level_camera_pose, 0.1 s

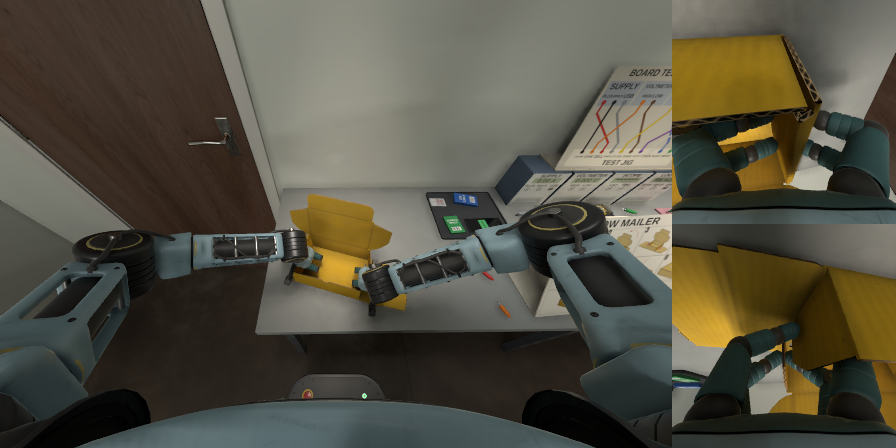R 106 658 302, 4 88 47, -99 -1 10, 0, tips 19 8 121, 19 21 130, -19 7 124, -19 -7 124. L -112 665 370, -5 93 36, -94 -16 29, 14, tips 19 14 108, 19 -16 105, -19 -14 106, -19 15 110. Base. Head 0 52. Camera 1454, 0 79 62, 100 0 0
R527665325504588547401499510000t500500500i500500500m500500500r500500500 L472666342495593536406484529014t500500500i500500500m500500500r500500500 B500500500 E500500

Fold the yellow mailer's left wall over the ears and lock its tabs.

R527666326505588547401500510000t500510492i500479492m500490495r500510495 L473666344507587550405490529013i500501499m500501500r500500499
